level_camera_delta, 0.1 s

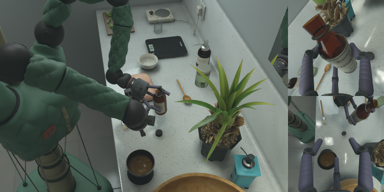R -20 892 708, 6 84 54, 64 -45 63, 77. L 84 969 877, 88 25 -41, -46 22 -86, 77. Camera 1110, 0 73 68, 100 0 0

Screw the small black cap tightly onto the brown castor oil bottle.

R522530526486481493495 L493510542484485507491
